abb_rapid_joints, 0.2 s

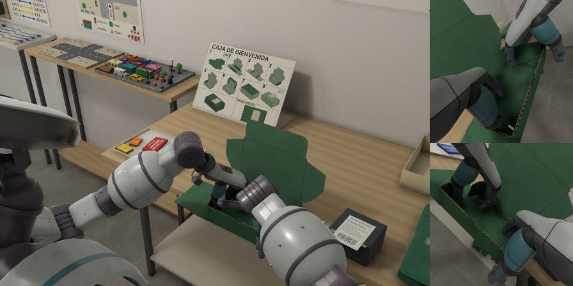R joints 93 50 -70 118 40 -76 52, 719 -149 28, 2 -9 -100, 98 21 0, 107, tips 21 -5 153, 30 121 154, 5 123 155. L joints 71 20 -34 104 40 -84 4, 764 9 23, 2 -2 -100, -76 65 -2, 47, tips 21 -23 153, 30 -91 154, 6 -92 154. Torso joints 366. Base. Camera -97 -578 898, 68 51 -52, 60 -80 -1
T_ROB_R: MoveAbsJ [92.7,49.8,-69.7,117.6,40.5,-76.3,51.9], vmax, fine, tool0;
T_ROB_R: g_MoveTo 107.0;
T_ROB_R: Set_thumb [21.0,-5.3,152.9];
T_ROB_R: Set_index [29.6,121.2,154.5];
T_ROB_R: Set_middle [5.3,123.0,154.6];
T_ROB_L: MoveAbsJ [70.5,20.1,-34.1,103.6,39.9,-83.7,3.5], vmax, fine, tool0;
T_ROB_L: g_MoveTo 47.5;
T_ROB_L: Set_thumb [20.5,-23.3,153.5];
T_ROB_L: Set_index [29.5,-90.6,154.2];
T_ROB_L: Set_middle [6.1,-91.6,153.9];
Set_torso [365.9];
Set_base [0.0,0.0,0.0];

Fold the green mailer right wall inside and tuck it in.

T_ROB_R: MoveAbsJ [92.7,48.2,-69.9,117.2,38.3,-79.1,54.6], vmax, fine, tool0;
T_ROB_R: g_MoveTo 106.6;
T_ROB_R: Set_thumb [21.0,-5.2,153.0];
T_ROB_R: Set_index [29.5,120.5,154.5];
T_ROB_R: Set_middle [-3.3,123.1,153.6];
T_ROB_L: MoveAbsJ [69.7,20.2,-34.5,102.4,39.7,-82.8,2.7], vmax, fine, tool0;
T_ROB_L: g_MoveTo 55.5;
T_ROB_L: Set_thumb [16.2,-15.2,153.9];
T_ROB_L: Set_index [29.2,-89.1,153.8];
T_ROB_L: Set_middle [6.0,-93.1,155.4];
Set_base [-0.1,0.0,0.0];
